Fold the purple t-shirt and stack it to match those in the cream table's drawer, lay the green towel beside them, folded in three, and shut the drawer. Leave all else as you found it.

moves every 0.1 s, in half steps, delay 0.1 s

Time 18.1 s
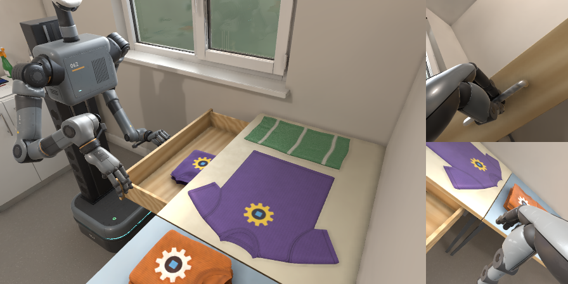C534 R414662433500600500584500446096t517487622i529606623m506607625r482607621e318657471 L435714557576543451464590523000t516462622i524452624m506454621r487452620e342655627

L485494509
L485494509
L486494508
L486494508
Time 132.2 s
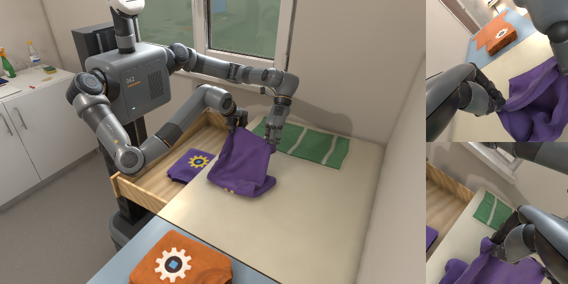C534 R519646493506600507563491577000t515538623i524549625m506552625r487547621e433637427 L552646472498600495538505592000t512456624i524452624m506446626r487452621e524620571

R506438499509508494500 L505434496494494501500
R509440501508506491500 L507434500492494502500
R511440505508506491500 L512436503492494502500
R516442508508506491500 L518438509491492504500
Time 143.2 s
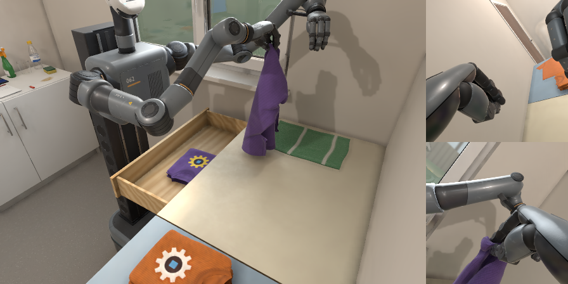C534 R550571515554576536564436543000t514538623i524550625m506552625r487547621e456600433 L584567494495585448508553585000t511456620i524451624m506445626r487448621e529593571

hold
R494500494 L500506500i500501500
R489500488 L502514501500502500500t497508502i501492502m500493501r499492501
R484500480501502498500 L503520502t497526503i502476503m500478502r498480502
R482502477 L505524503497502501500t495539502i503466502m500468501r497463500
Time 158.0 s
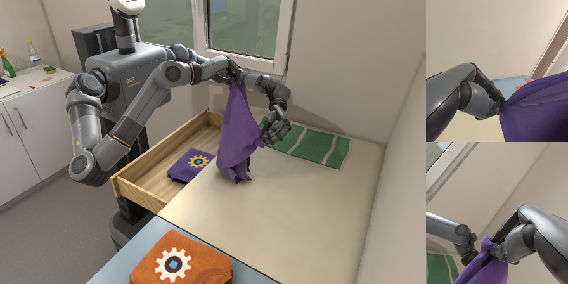C534 R515584466565570530563428529000t514538623i524550625m506552625r487547621e410627406 L543627447435550443442516580000t515461624i524448625m506449625r487453621e522625574

L523476486501502479500
L523474486501502479500
L523472486502502478500
L520472487501502477500
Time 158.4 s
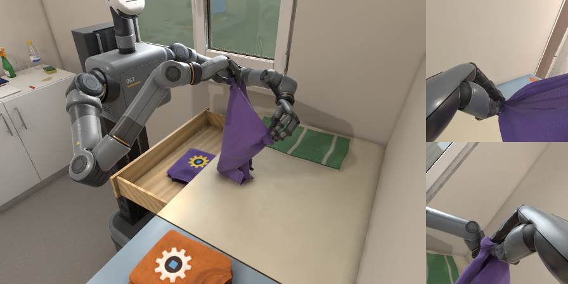C534 R515584466565570530563428529000t514538623i524550625m506552625r487547621e410627406 L548621444442560445447524581000t515460624i524448625m506449625r487453621e524621569

L519470488500502478500
L516468489501502479500
L516466489502502478500
L515466488502504478500
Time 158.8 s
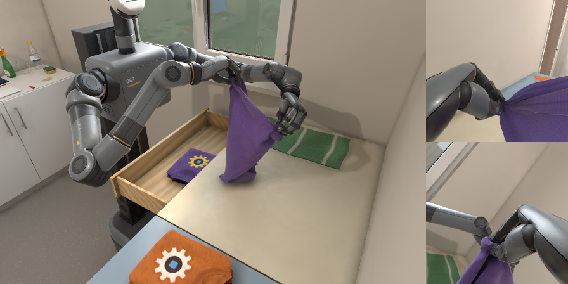C534 R515584466565570530563428529000t514538623i524550625m506552625r487547621e410627406 L553615441452569446453531583000t515460624i524448625m506449625r487453621e527617565

L515468488502504478500
L514466490500502478500e509472486
L511464490500502478500
L512464493501502477500
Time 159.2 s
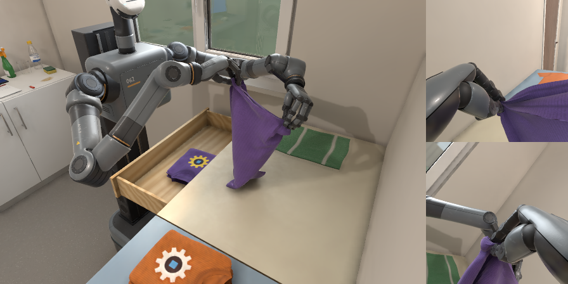C534 R515584466565570530563428529000t514538623i524550625m506552625r487547621e410626406 L556608439463577448461538584000t515460624i524448625m506449624r487453621e529611561

L509464494502502478500
L509462494502502478500
L507464493501502479500
L506464494501502479500
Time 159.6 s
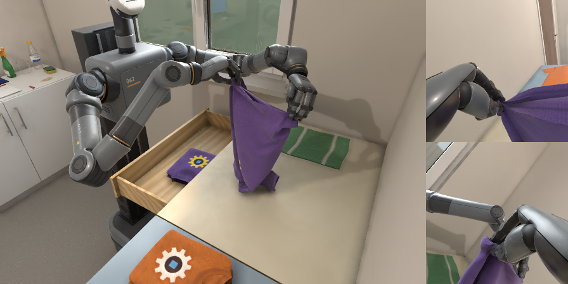C534 R515584466565570530563428529000t514538623i524550625m506552625r487547621e410626406 L559600437475583450469542585000t515460624i524448625m506449624r487453621e530606558

L505462496501502479500
L505462496501502479500
L502462497500502481500
L500460496500504481500
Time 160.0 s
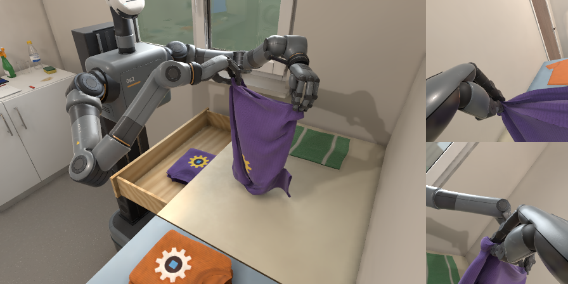C534 R515584466565570530563428529000t514538623i524550625m506552625r487547621e410626406 L560592436488586451477545586000t515460624i524448625m506449624r487453621e530601555

L501460498500502481500
L501460498500502481500
L501466498502502482500t508461478
L501470498501502484500
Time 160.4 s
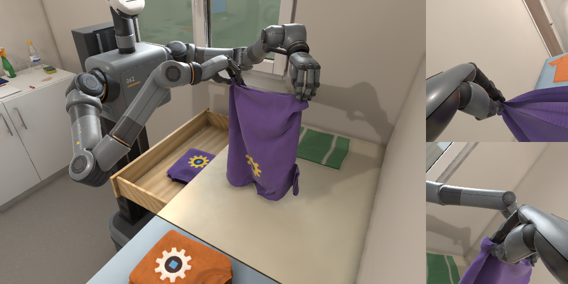C534 R515584466565570530563428529000t514538623i524550625m506552625r487547621e410626406 L561584436499588452485548587000t515460624i524448625m506449624r487453621e531597553

L498478499500502488500
L500486500500500493500
L500492500
L500496500
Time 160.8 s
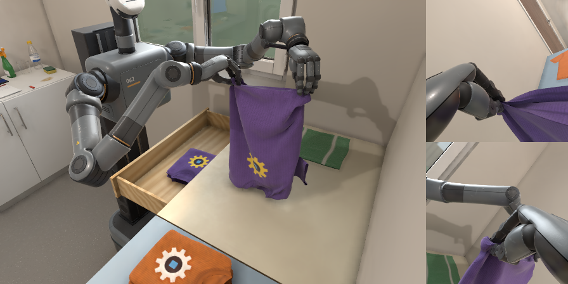C534 R515584466565569530563428529000t514538623i524550625m506552625r487547621e410626406 L561580435505588452489548587000t515460624i524449625m506449624r487453621e531594552

hold
hold
hold
hold
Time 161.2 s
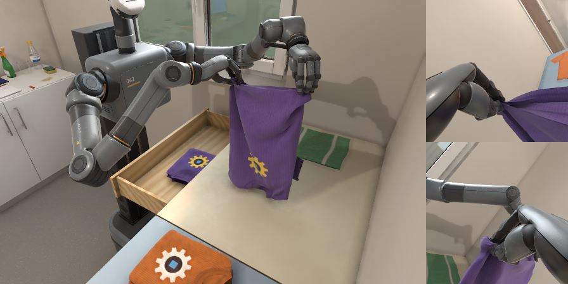C534 R515584466565570530563428529000t514538623i524550625m506552625r487547621e410626406 L561580435505588452489548587000t515460624i524449625m506449624r487453621e531594552

hold
hold
hold
hold
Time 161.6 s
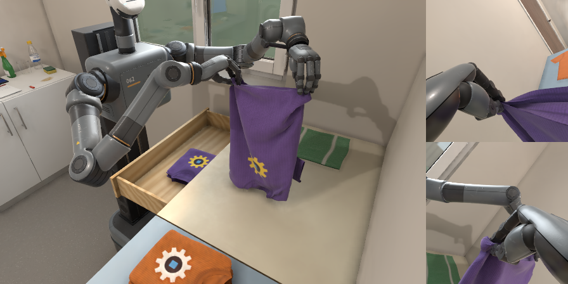C534 R515584466565570530563428529000t514538623i524550625m506552625r487547621e410626406 L561580435505588452489548587000t515460624i524449625m506449624r487453621e531594552

hold
hold
hold
hold
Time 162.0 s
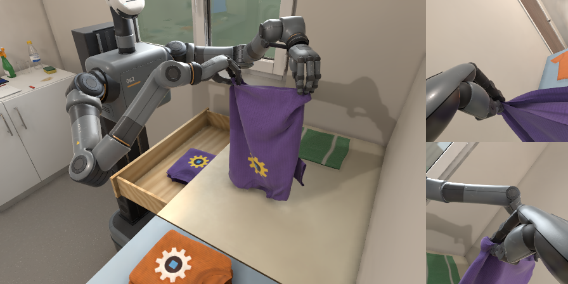C534 R515584466565570530563428529000t514538623i524550625m506552625r487547621e410626406 L561580435505588452489548587000t515460624i524449625m506449624r487453621e531594552

hold
hold
hold
hold
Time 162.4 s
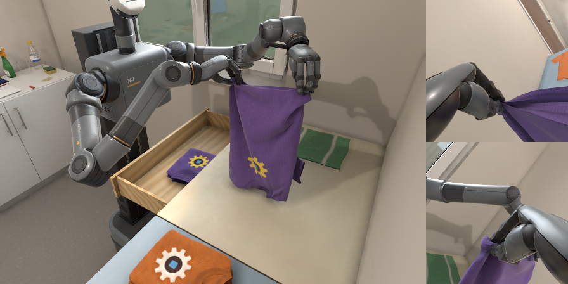C534 R515584466565570530563428529000t514538623i524550625m506552625r487547621e410626406 L561580435505588452489548587000t515460624i524449625m506449624r487453621e531594552

hold
hold
hold
hold
hold
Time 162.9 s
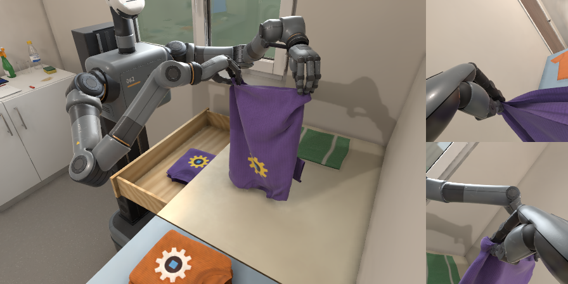C534 R515584466565570530563428529000t514538623i524550625m506552625r487547621e410626406 L561580435505588452489548587000t515460624i524449625m506449624r487453621e531594552

hold
hold
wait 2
R502494504 L502494504
R505488508499498502500 L506488509
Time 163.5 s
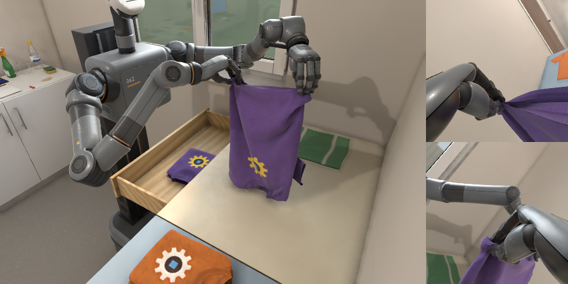C534 R515584466565570530563428529000t514538623i524550625m506552625r487547621e410626406 L561580435505588452489548587000t515460624i524449625m506449624r487453621e531594552

R509482513 L510482514
R511480516499498502500 L513478517500502500500
R513476517499496502500 L513476517
R512476515498496503500 L513476517
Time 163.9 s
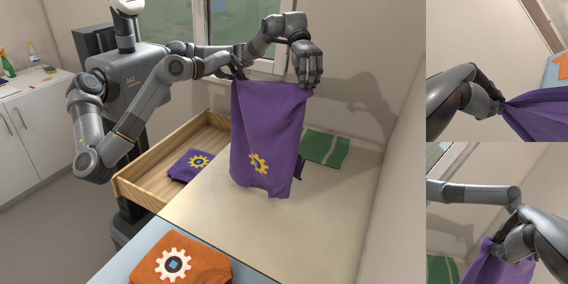C534 R517581468564570531563429531000t514538623i524550625m506552625r487547621e415623406 L563576438505588452490548587000t515460624i524449625m506449624r487453621e531592553

R511476516 L513478517501500498500
R511478516501498503500 L513476517
R513478517 L514478519
R514480519499498502500 L513480520e500484507
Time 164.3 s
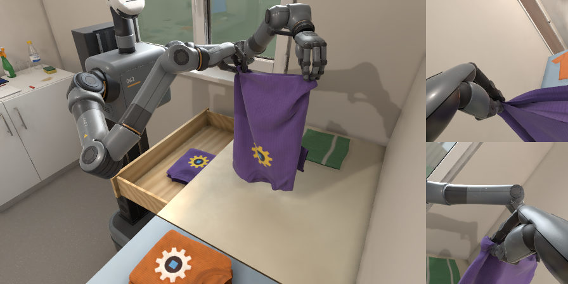C534 R519576472562572531564431533000t514538623i524550625m506552625r487547621e421618406 L566572442505588452490548587000t515460624i524449625m506449624r487453621e531590553

R513484520499498502500 L513484520e500488507
R513486520499498502500 L515484521e500488507
R515488521499498502500 L515488521
R515490521499498502500 L515488521
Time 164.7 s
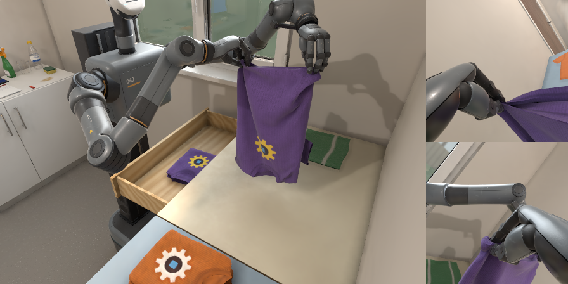C534 R522573476560573532565432534000t514538623i524550625m506552625r487547621e426614408 L569568446505588452490548587000t515460624i524449625m506449624r487453621e531588555

R515494521 L517492522
R517494522500498500500 L518492523
R517494525500498500500 L517496525500502500500
R517498525 L517498525
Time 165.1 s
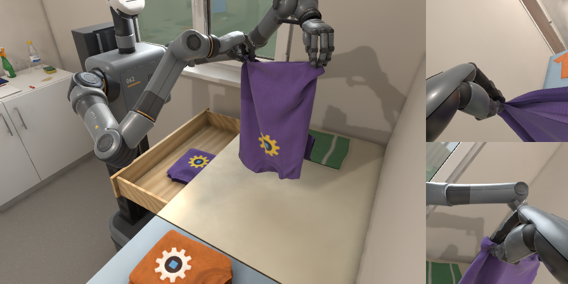C534 R526571481559574532565433536000t514538623i524550625m506552625r487547621e431611410 L573566451505588452490548587000t515460624i524449625m506449624r487453621e531586556

R517498525499498502500 L517498525
R516498524 L517496525
R516498524 L517496525
R514498526 L517496525
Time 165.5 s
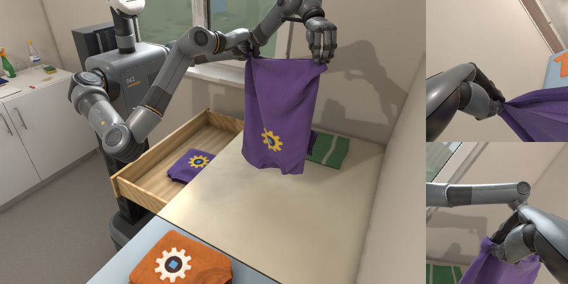C534 R530570486558575533565434537000t514538623i524550625m506552625r487547621e436609413 L577565457505588452491548587000t515460624i524449625m506449624r487453621e531586558

R517496525499498502500 L517498525
R517496525 L517498525
R517498525 L519498526
R516498524500500500500 L517498525
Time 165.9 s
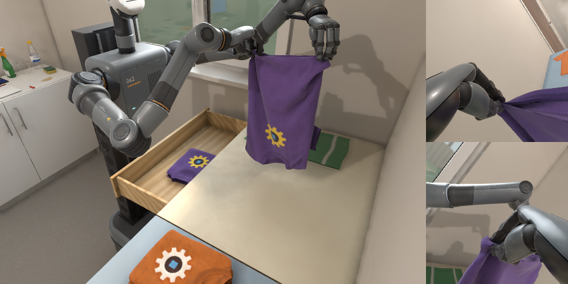C534 R534570492556576533566435538000t514538623i524550625m506552625r487547621e441607416 L581565462505588452491548587000t515460624i524449625m506449624r487453621e531586560

R516500524499498502500 L516500527
R514500526 L516500527
R517500525 L517500525
R517502525500498500500 L517502525
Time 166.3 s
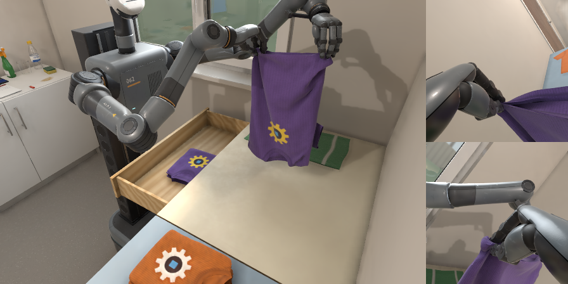C534 R537570498555577533566436539000t514538623i524550625m506552625r487547621e445605420 L585565468505588452491548587000t515460624i524449625m506449624r487453621e530586562

R516502524 L517504525
R516504524500498500500 L516504524
R516504524 L516502524
R514504526500498500500 L516504527
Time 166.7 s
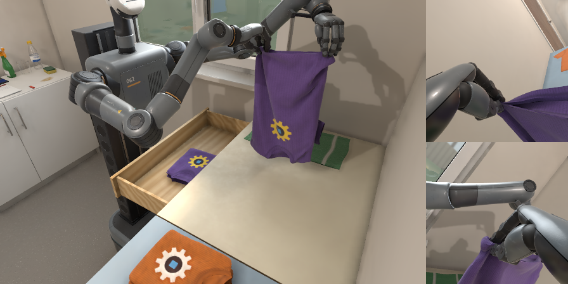C534 R541571503555577533565436540000t514538623i524550625m506552625r487547621e448603424 L588566473505588452491548587000t515460624i524449625m506449624r487453621e530586563

R514506526 L516506527e499494513
R516508524500498500500 L516506524
R514508523501496498500 L516506524
R514506523 L516508524
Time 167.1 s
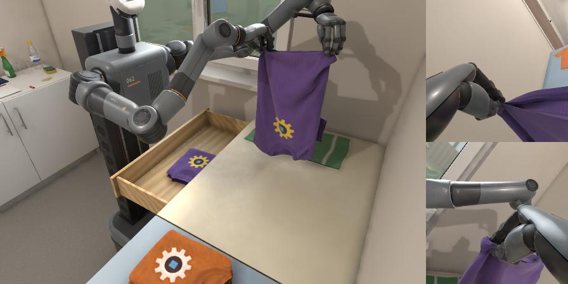C534 R544572509554577534565436541000t514538623i524549625m506552625r487547621e451603427 L592567479505588452491548587000t515460624i524449625m506449624r487453621e530585566

R512506522 L514506523
R512506519500498500500 L512506519
R508504514 L509504515
R506502509 L505502510
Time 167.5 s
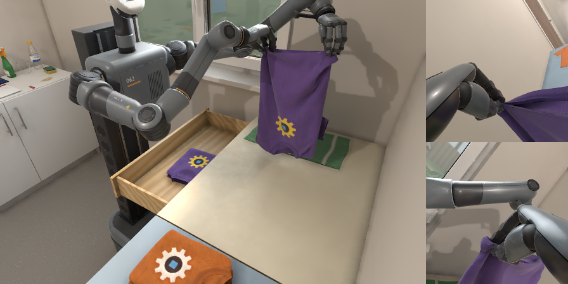C534 R547574513554577535564436542000t514538623i524549625m506552625r487547621e454603431 L595569484505588452491548587000t515460624i524449625m506449624r487453621e530586567

R502500504
hold
hold
hold
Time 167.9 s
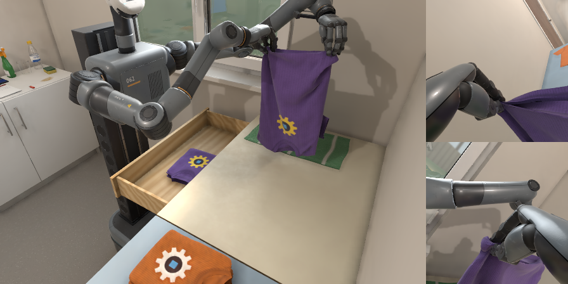C534 R548574515554577536564436543000t514538623i524549625m506552625r487547621e454602432 L596569486505588452491548587000t515460624i524449625m506449624r487453621e530586567

hold
hold
hold
L499498497
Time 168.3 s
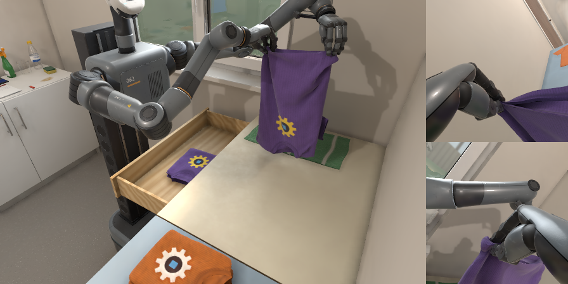C534 R548574515554576536564436543000t514538623i524549625m506552625r487547621e454602432 L596569485505588453491548587000t515460624i524449625m506449624r487453621e530586567

hold
hold
hold
hold
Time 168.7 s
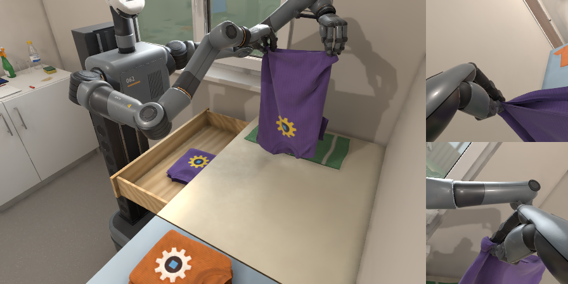C534 R548574515554576536564436543000t514538623i524549625m506552625r487547621e454602432 L596569485505588453491548587000t515460624i524449625m506449624r487453621e530586567

hold
hold
hold
hold
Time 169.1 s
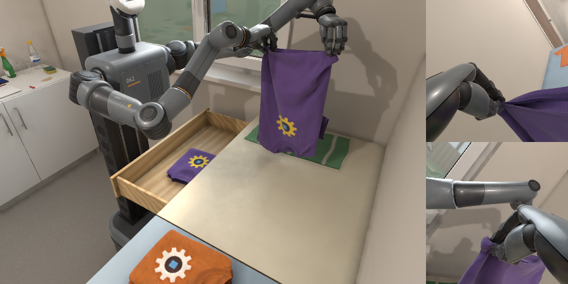C534 R548574515554576536564436543000t514538623i524549625m506552625r487547621e454602432 L596569485505588453491548587000t515460624i524449625m506449624r487453621e530586567

hold
hold
hold
hold
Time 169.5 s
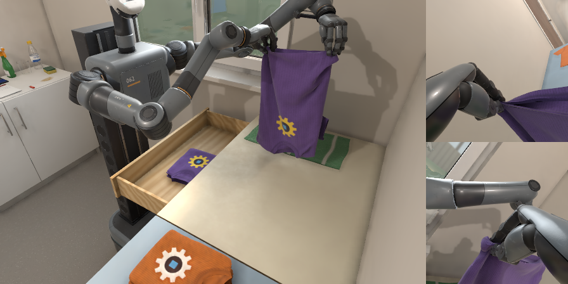C534 R548574515554576536564436543000t514538623i524549625m506552625r487547621e454602432 L596569485505588453491548587000t515460624i524449625m506449624r487453621e530586567

hold
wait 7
R499510497 L497510501
R497520493 L494522498
R493528488501500503500 L491530492
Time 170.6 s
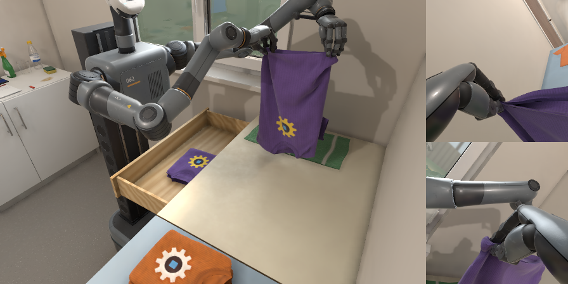C534 R548576514554576536564436543000t514538623i524549625m506552625r487547621e454603432 L596570485505588453491548587000t515460624i524449625m506449624r487453621e530586568

R488532481 L489534484500498500500
R484532476498500503500 L484536476
R482528472498500503500 L481534474
R482528472497500505500 L479530473
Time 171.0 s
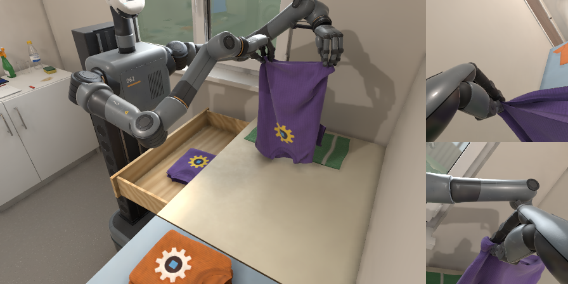C534 R545582510552578535565437543000t514538623i524549625m506552625r487547621e451608428 L593578481505588453490548587000t515460624i524449625m506449624r487453621e529591571

R481528474497500505500 L481528471
R481528474497498505500 L480532468
R482530472498498503500e474512474 L481532471
R482530472498500503500e474512474 L481532471500498500500e496512507
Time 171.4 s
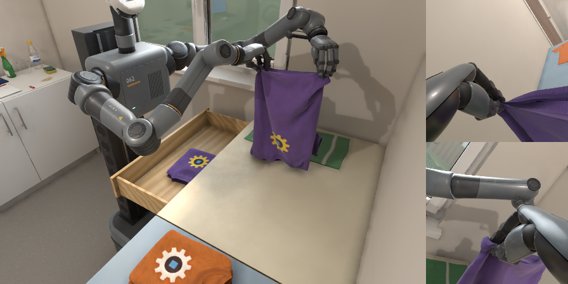C534 R542589504549580534567440545000t514538623i524549625m506552625r487547621e446611423 L589585475505588453490548587000t515460624i524449625m506449624r487453621e529596572

R481530474498500503500 L481532471e496512510
R483530475498498503500 L481530471500498500500
R483532475498498503500 L482532472
R483532475498498503500 L481534471503498499500
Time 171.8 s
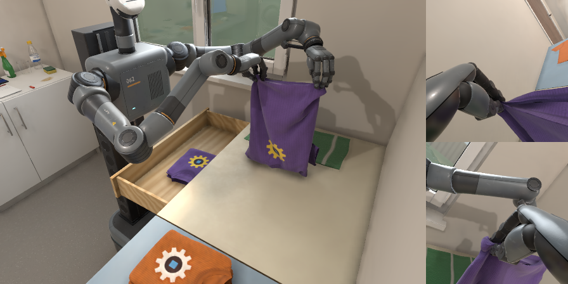C534 R538596498548581533567442546000t514538623i524549625m506552625r487547621e440614418 L585592468506588453489547587000t515460624i524449625m506449624r487453621e529599573

R483532475498498503500 L481532471503496499500
R484530473498498503500 L481530471
R483530475498500503500 L482532472500498500500
R483532475498500503500 L482534472
